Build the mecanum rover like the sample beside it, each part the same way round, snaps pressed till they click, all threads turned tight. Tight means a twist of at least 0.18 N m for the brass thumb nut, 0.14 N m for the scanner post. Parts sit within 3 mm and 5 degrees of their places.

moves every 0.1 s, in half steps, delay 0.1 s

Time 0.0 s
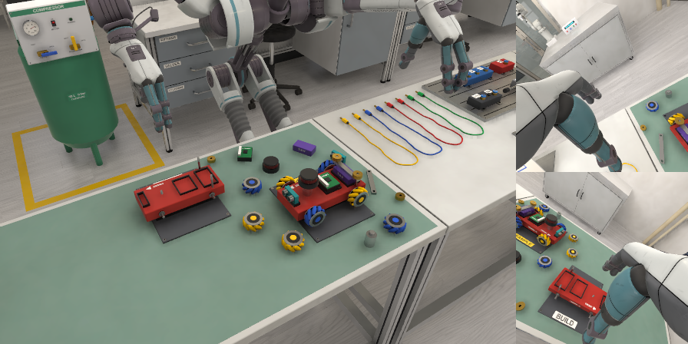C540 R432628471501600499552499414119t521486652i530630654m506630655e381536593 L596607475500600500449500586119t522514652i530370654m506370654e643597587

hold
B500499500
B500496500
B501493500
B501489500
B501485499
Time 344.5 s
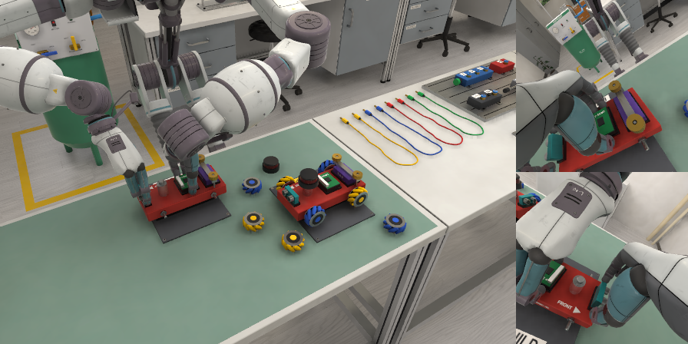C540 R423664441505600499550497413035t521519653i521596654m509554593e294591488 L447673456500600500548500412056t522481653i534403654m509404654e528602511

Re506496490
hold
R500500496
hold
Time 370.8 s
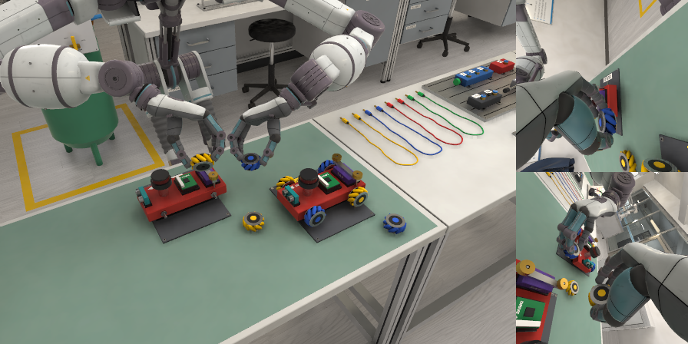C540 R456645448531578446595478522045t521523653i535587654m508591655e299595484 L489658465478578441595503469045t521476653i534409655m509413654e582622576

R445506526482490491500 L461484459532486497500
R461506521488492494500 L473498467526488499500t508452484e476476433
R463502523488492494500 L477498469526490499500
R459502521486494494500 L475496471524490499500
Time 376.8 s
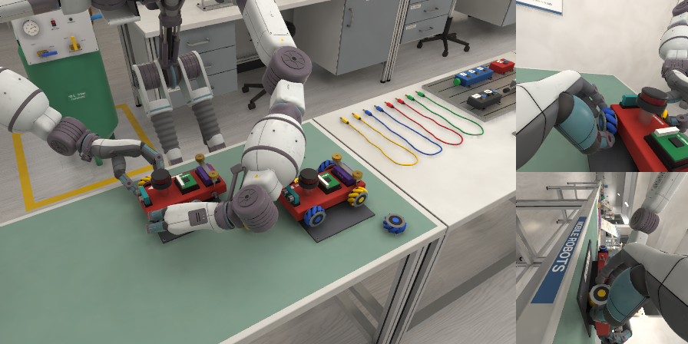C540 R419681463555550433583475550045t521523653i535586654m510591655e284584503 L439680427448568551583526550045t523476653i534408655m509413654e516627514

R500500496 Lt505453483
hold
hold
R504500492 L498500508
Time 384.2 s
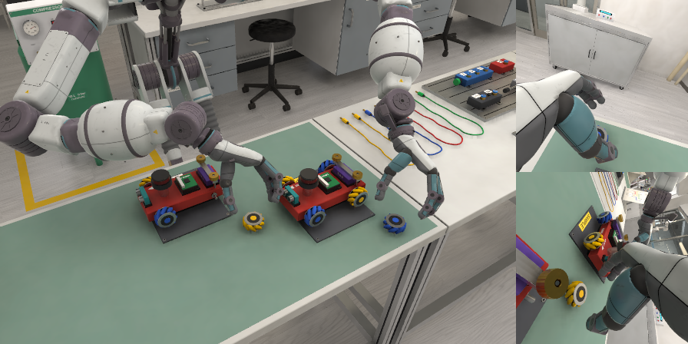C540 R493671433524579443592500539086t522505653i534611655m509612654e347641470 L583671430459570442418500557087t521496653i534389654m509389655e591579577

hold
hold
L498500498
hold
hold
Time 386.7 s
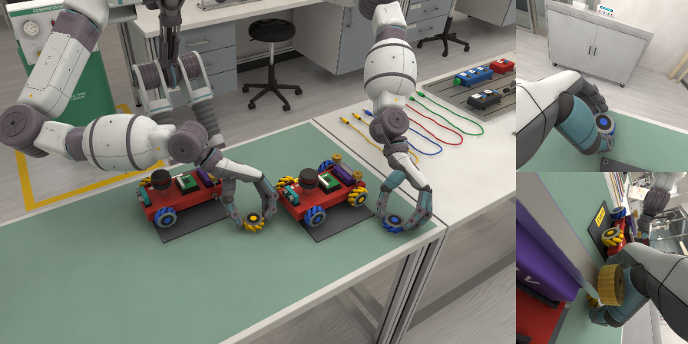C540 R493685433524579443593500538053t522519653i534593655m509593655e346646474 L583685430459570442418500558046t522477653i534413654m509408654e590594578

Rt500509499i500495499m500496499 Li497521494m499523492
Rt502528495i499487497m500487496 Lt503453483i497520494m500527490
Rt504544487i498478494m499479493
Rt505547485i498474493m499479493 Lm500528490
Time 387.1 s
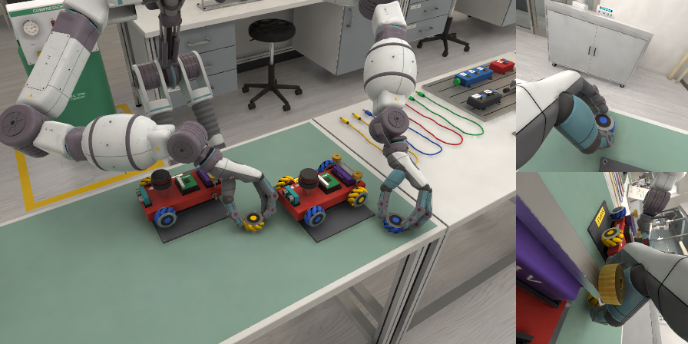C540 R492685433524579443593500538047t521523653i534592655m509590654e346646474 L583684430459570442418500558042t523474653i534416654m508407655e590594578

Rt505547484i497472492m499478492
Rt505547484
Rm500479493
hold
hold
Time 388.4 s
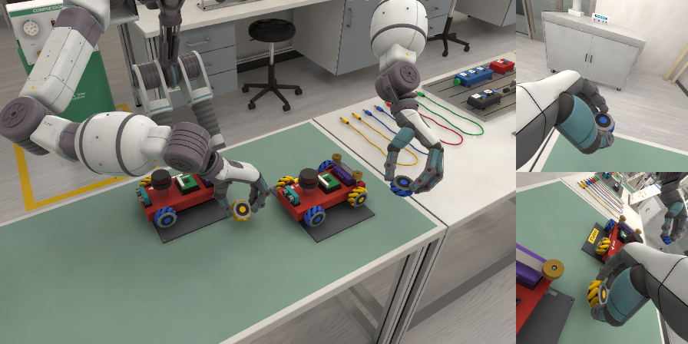C540 R484677434498600504590500543045t521524653i535591655m509588654e361634461 L578649432458574448423501564042t523474653i534415654m508407655e591561581

R476494495565496532500e587494479 L397466535525544477500e469394477
R476496493565494534500e599496485 L389484539525548473500e473424479
R482496495565494536500t507547484i496472492e602494489 L387492538523548471500e484460486
R480508499563494536500e596500493 L385504542521550469500e496498492
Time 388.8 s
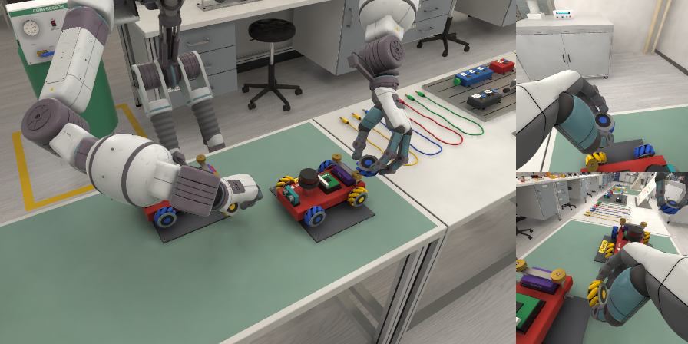C540 R478675435475584549589499546045t521524653i534591655m509588654e379633458 L555644441462589475447501585042t523474653i534416654m508407655e586546578

R480522507551496528500e574510502 L383502542517550467500e504524496
R480534513535496521500e548516510 L379498542515550466500e500520486
R486526514518498513500 L377496542511550466500
R494508506506498504500 L377498544507548464500e481486463
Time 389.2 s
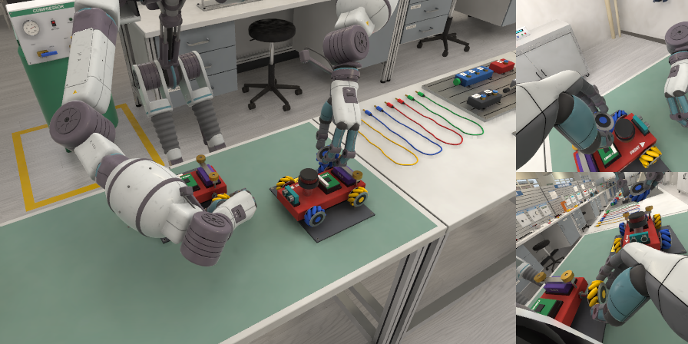C540 R474680438463562569588500548045t521524653i534591655m509588654e390636459 L531645451482598496481501598042t523474653i534416654m508407655e586548575

L380498546503548464500e481488463
L382502546501548464500t500455484
L384500546499548464500
L380502548495548466500e458464443
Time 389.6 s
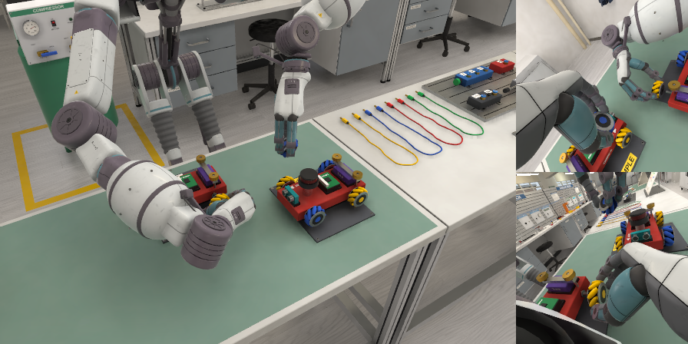C540 R473680438462562569587500548045t521524653i534591655m509588654e391636459 L507645462509600498516501599042t521474653i534416654m508407655e580544565

L380502548491548466500
R500500500 L382502550489546466500
L386502552487546470500e446482434
L388502553483548471500e444488434
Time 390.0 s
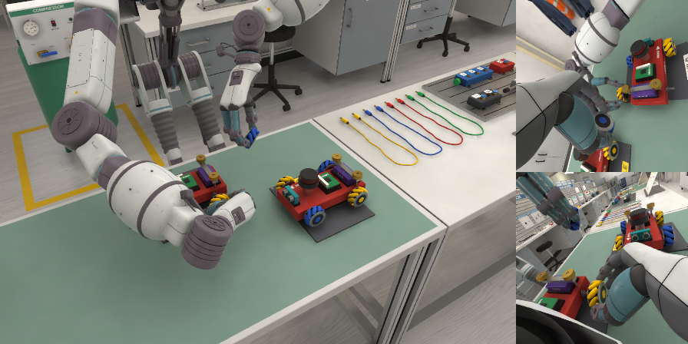C540 R473680438462562569587500548045t521524653i534591655m509588654e391636459 L483645472531593482550500587042t521474653i534416654m508406655e570538552

L388502553479548471500e440494430
L388506555477546473500e434504424
L390514553477546475500e429520420
Rt508547483i496471492 L396528551475544479500e431536418
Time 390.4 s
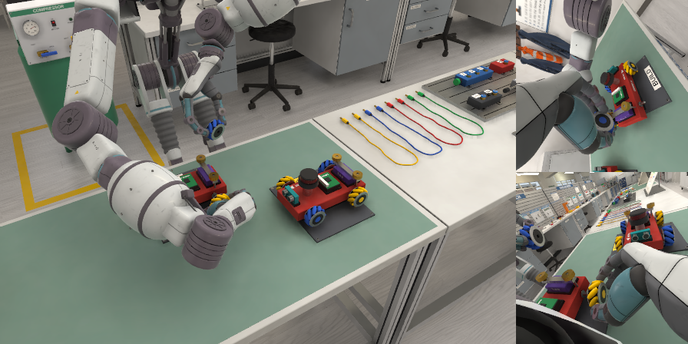C540 R473680438462562569587500548045t521524653i534591655m509588654e391636459 L459646482538581455576500565042t521474653i534416654m508406655e556539535

L419560539478536485500e436568420
Re498500500 L445588526484524490500e454596431
L474610513492514496500e472612449
L494618504
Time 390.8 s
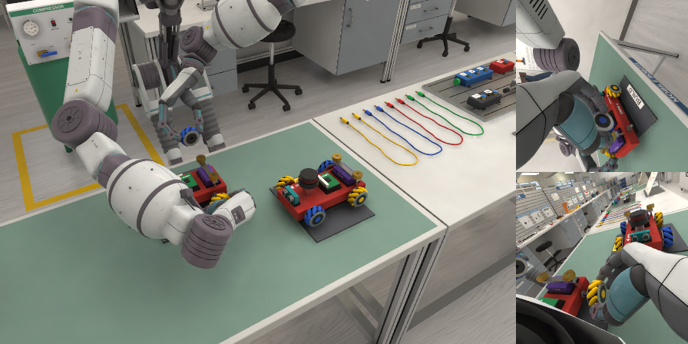C540 R473681438462562569587500548045t523525653i534592655m508588654e391636459 L446663488534571438588500548042t521474653i534416654m508406655e545558520

L504598490e520622499
L508582488e537624519
L508550492t502455484m500530489e529578519
Le510526508
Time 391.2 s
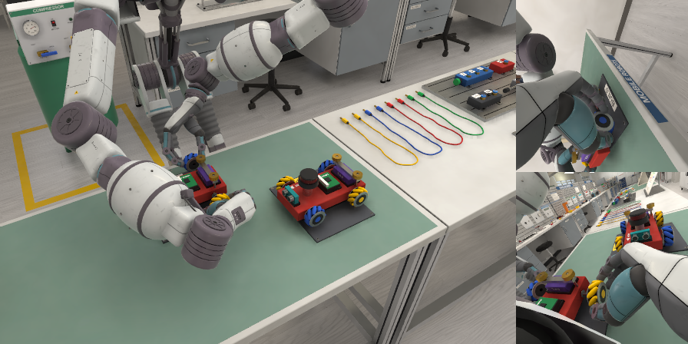C540 R474680438462562569588500548045t523525653i534592655m508588654e391636459 L447680486534571438588500548042t521474653i534416654m509406655e550581521

hold
hold
Rt505547483m500480493
hold
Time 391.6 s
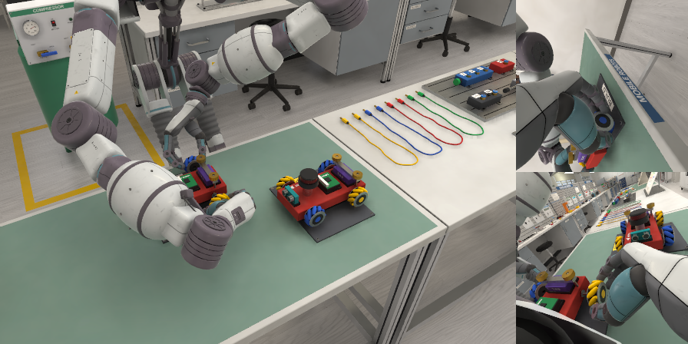C540 R473680438462562569588500548045t523525653i534592655m508588654e391636459 L446680485534571438588500548042t521474653i534416654m509406655e550581522

L504500502
Rt504544485i497472492m500481493
Rt504538489i497475494m500484495 L502498500
Rt503533491i497477494m500487496
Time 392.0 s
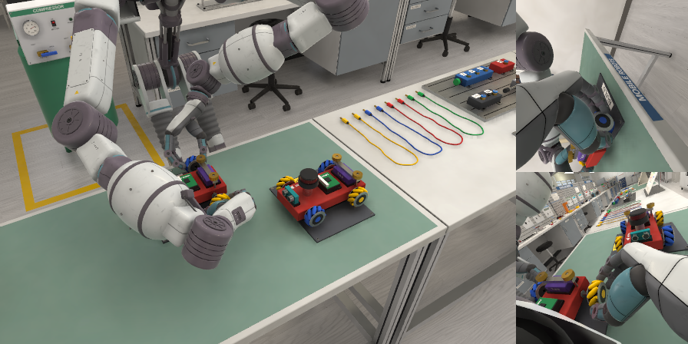C540 R473680438462562569588500548045t522525653i535592655m509588654e391636459 L447680486534571438588500548042t521474653i534416654m509406655e551580522

hold
hold
R494500504496502498500t504536490i496476494m500486496 L504500494500502500500e512504508
R490498510494504498500t505540487i496474493m500483494 L506500488502504500500e523510519
R490498512t505545485i496472492m500481494 L506500488e525512519
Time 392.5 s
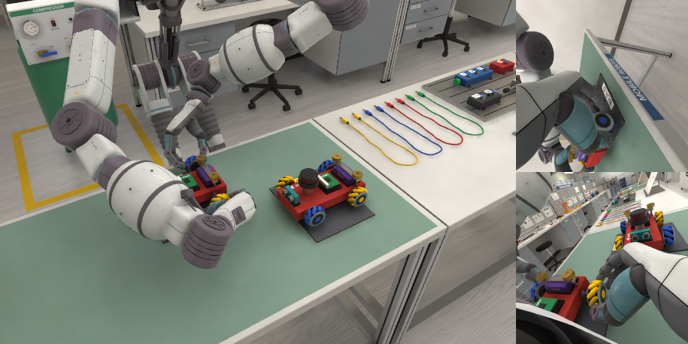C540 R473680439463563568588500548045t522524653i534592655m509588654e387636459 L448680485533571438588500547042t521474653i534416654m509406655e553581524

R494498512t505547483i496471491m499480493 L506498490e519516517
R496502510 L506502490
R496498510 L506500488
R492500514 L506500486
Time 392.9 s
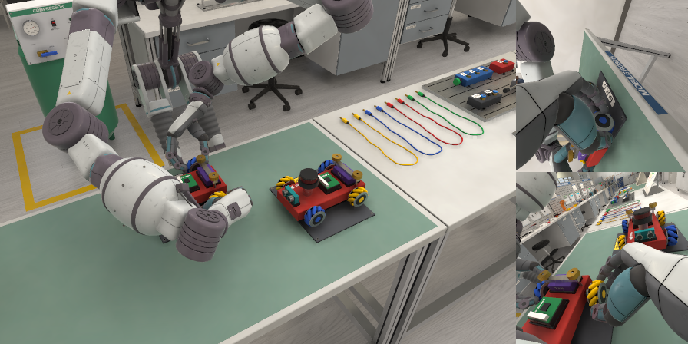C540 R471680441464564568588500547045t521525653i533592655m508588654e384637460 L449680483532572438589500546042t521474653i534416654m509406655e556583526

R492500514 L509500484
R496500508
R498500502 L504498498
L502498500
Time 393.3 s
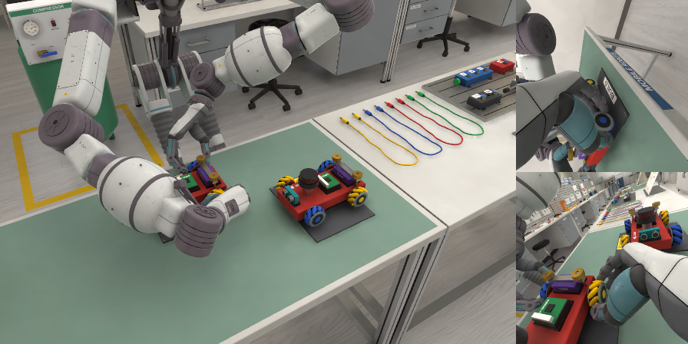C540 R470680443464564568588500547045t521525653i533592655m508588654e382638460 L450680480533572438589500546042t521474653i534416654m509406655e556583527

Lt503455484i497520494m498530488
hold
R498500502 L500500500
R496500508500500500500 L504500494
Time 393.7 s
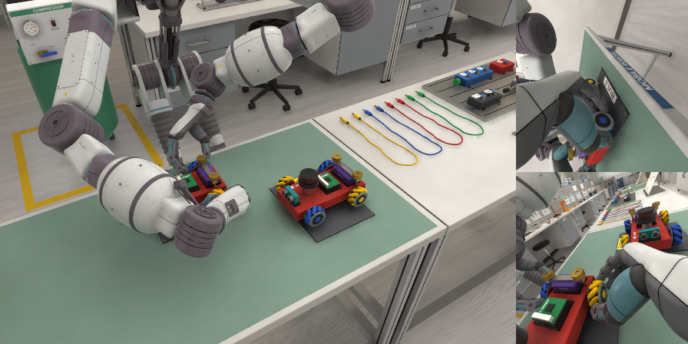C540 R470680443464564568588500547045t521525653i533592655m508588654e381638460 L450680480533572438589500546042t521474653i534416654m508406655e556583527

R492502514 L508500488
R489502520 L511500480
R487504524 L515502476e504490502
R487504524502498500500t506546484i498473493m501479492 L517502475t504454483i496521493m500527490
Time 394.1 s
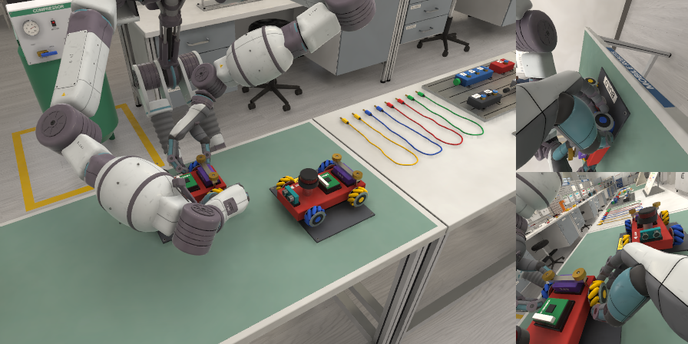C540 R470680444465565568589500546045t519525653i532592655m507589654e379639461 L450680480531572439589500545042t522474653i535416654m508406655e557581527

R487506520
hold
hold
R496506502 L508502492
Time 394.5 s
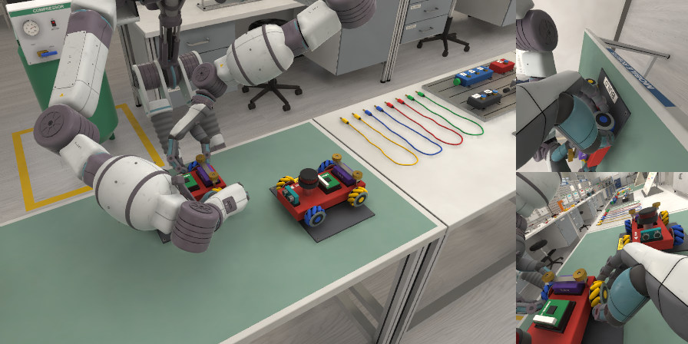C540 R469679445466565568589500545044t517525652i533592655m506589654e378639461 L450680479531573439590499544042t524473653i535416654m509406655e557581527

R504504490 L500502504
R504502490 L498502506
L498500506
hold
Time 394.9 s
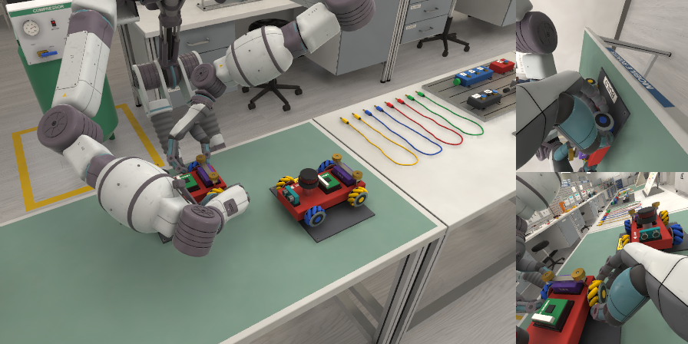C540 R470680444465564569589499546045t521525653i534592655m508589654e381639461 L450680480532571438589500546042t522473653i534416654m509406655e557583527

hold
Rt501525494i498486497m500489496 Lt502476494i498511497m500515496
Rt499500500i500499500m500499500 L500500504t501500500i500499500m500501500
R500500498t500499500i500501500m500501500 L500500502t500501500m500499500
Li500499500
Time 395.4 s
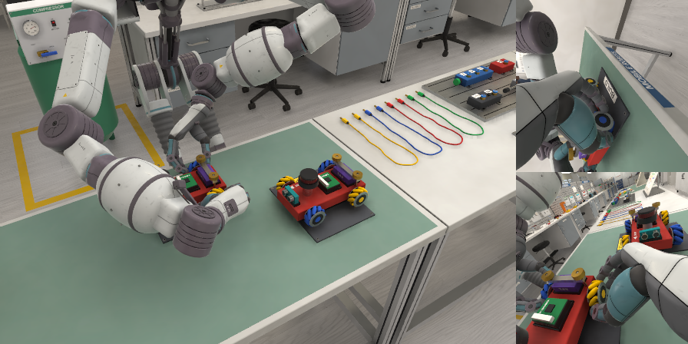C540 R470680444465564569589499546048t522523653i535593655m508589654e381639461 L450680480532571438589500546045t522475653i535415654m508404655e557583527

R498500500t500500499i500501500m500501500 L500500498500500500500t500500499i500498500
R500496498m500501500 L500496500t500501500m500500499e496490498
R513472476t500496500i499504500m500505500 L489472522504500502500t500504500i500493500m500496500e494474496
R526442453t500492500i499508499m501510500 L475442543508500504500t500508500i499486500m500493499e492456494
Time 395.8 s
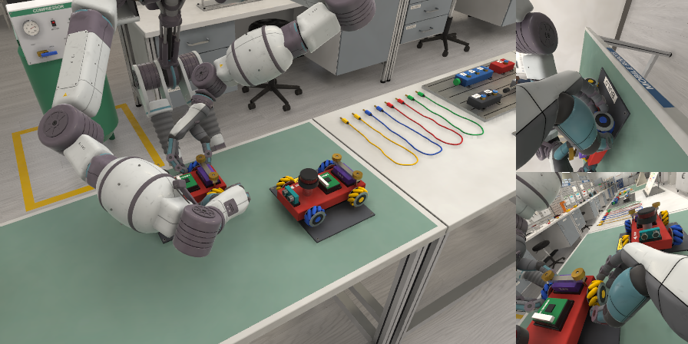C540 R471678441465564568589500546051t522522652i535595655m508592654e383637460 L449678482532572438589500546048t522477653i535412654m508402655e557580527

R527422455t500491500i499509499m501512500 L477422541518500509500t500509501i499486500m501490500e502426504
R521414469t500492501i500508500m501511501e527450477 L489412524528500513500t500510500i499488500m501490499e513396520
R513412476i500504500m501506500e509436472 L496406512534498515500m500494500e519378535
R509416478i500501500m500502500e507442474 L496412508531498517500t500504500m500498500e513380538
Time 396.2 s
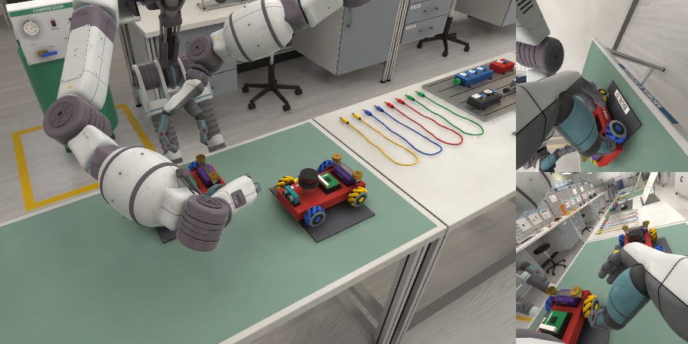C540 R475660434464564568588500547072t521512653i534605655m509605654e389626454 L446660489525584452589499546072t521487653i534397654m509391654e558561530

R504448486i500499500e504468486 L496444504522500513500m500502500e507422528
R502484496m500499500 L498480500m500503500
Lm500503500
Lt500499500m500503500
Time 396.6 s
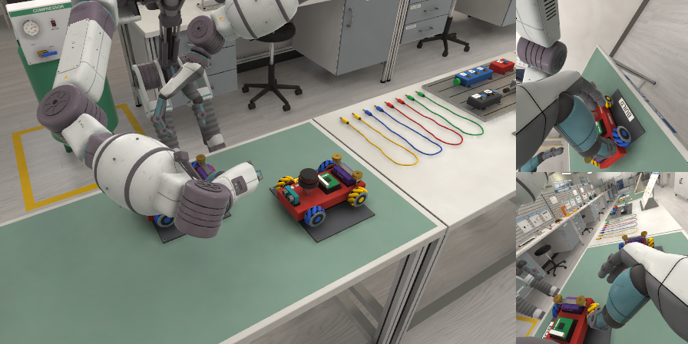C540 R476653432464564568588500547073t522511654i534604655m509604654e390622452 L445654490521589460589500546074t521489653i534396654m509393654e559551534

hold
hold
R500498502 L498498502
hold
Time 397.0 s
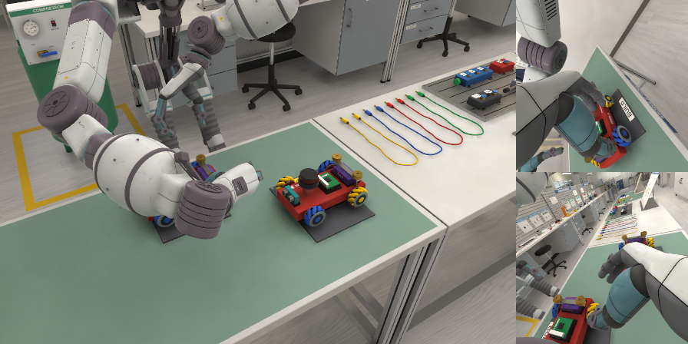C540 R476653432464564568588500547072t522511654i534604655m509604654e390622452 L445653490521589460589500546072t521488653i534396654m509395654e559551534

R500500500
hold
hold
hold
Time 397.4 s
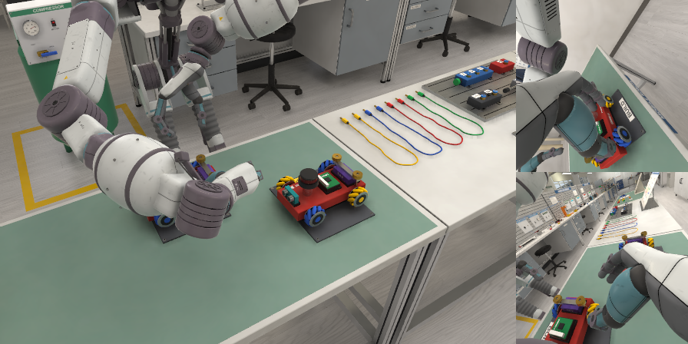C540 R476653432464564568588500547072t522511654i534604655m509604654e390622452 L445653490521589460589500546072t521488653i534396654m509395654e559551534

hold
hold
hold
hold
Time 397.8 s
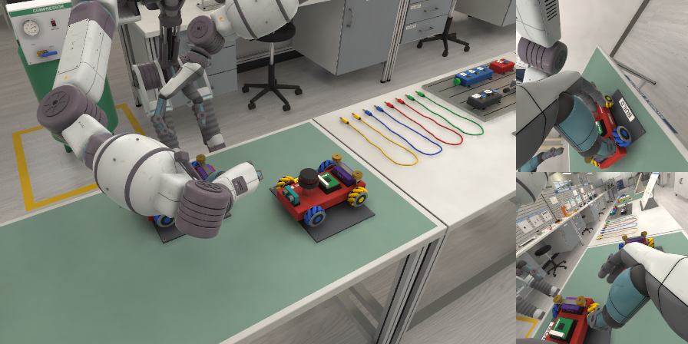C540 R476653432464564568588500547072t522511654i534604655m509604654e390622452 L445653490521589460589500546072t521488653i534396654m509395654e559551534

done
